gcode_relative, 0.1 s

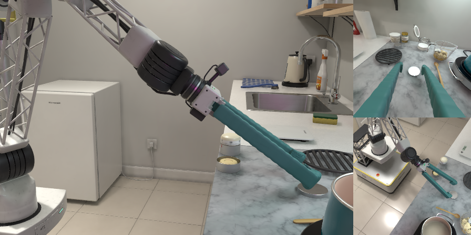R 1070 -280 58, 81 10 -58, 12 -99 -1, 94. Camera 913 -1104 374, -17 95 -24, 98 18 1

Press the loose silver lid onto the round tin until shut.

G91 G1 X5.0 Y-2.0 Z-1.0 A-0.3 B-0.4 C-0.1 S94.3
